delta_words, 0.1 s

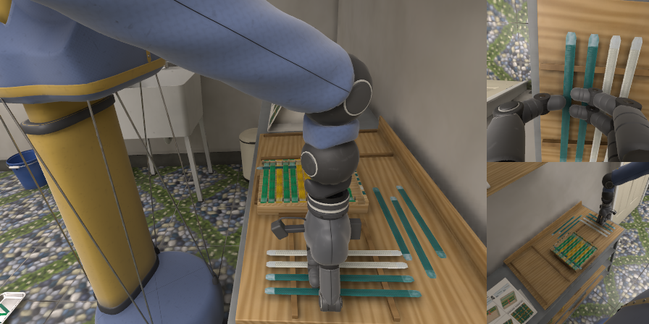R 101 475 403, 0 100 0, 10 0 99, 6, tips 0 -15 158, 15 13 160, -15 13 160. Base. Camera 499, -4 46 89, 100 9 0

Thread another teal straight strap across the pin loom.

R left 1 up 18 close 6t500502498i500497499m500497499 B500500500
